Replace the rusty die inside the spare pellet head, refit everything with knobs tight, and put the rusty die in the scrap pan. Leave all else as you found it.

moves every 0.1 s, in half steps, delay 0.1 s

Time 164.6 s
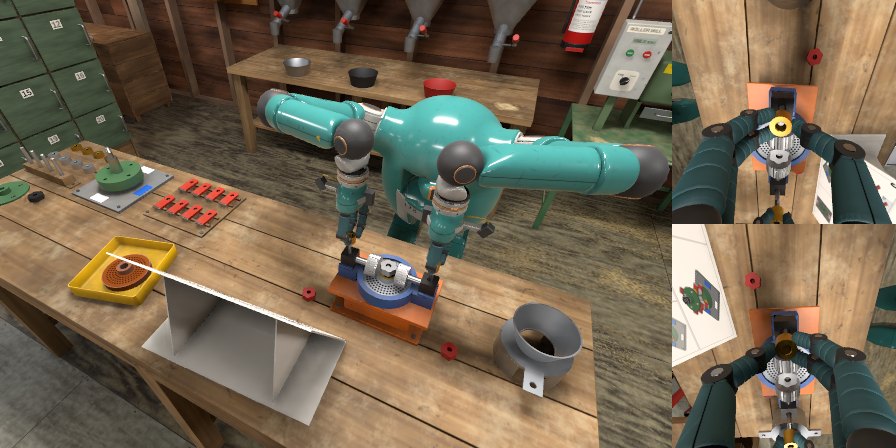C541 R509632395500600500544500590014t500484645i512517646m488514646e465585454 L551632374500600500456500410014t500515645i512483646m488484646e625580378

R500514500 L500514500
R500528500 L500528500
R500532500 L500532500
R500530500e498504499 L500530500
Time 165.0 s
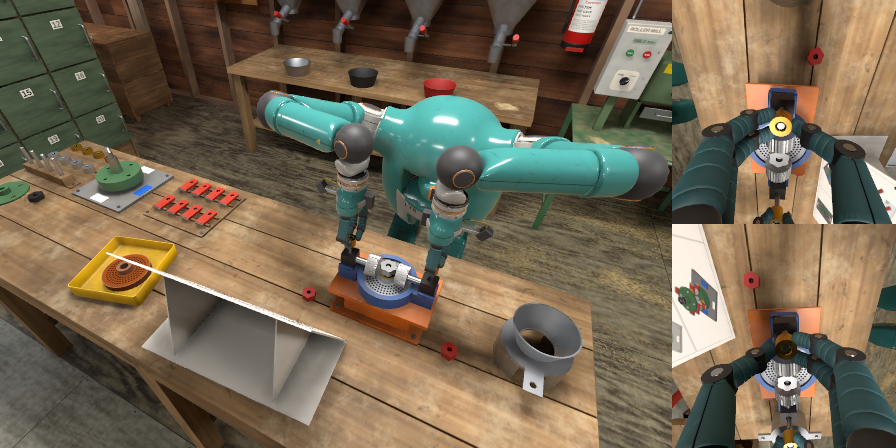C541 R509635395500600500544500590014t500484645i512517646m488514646e465586454 L551635374500600500456500410014t500515645i512483646m488484646e625581377

R500524500e499500502 L500524500
R500514500e496506502 L500516500
R500508500 L500510500
R500502500
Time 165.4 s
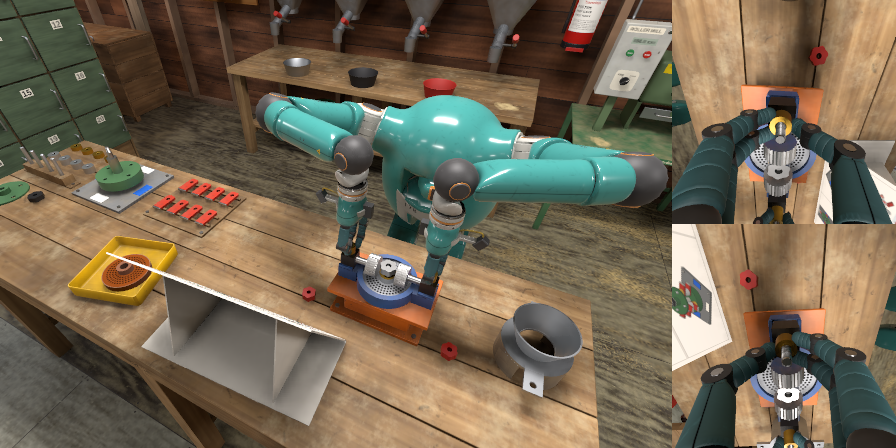C541 R509640395500600500544500590014t500484645i512517646m488514646e464588454 L551640374500600500456500410014t500515645i512483646m488484646e625584376

hold
hold
Rt500507498i500493498m500495499 Lt500493497i500507497m500506498
Rt500501500i500500501m500499500 Lt500499500i500501500m500501500
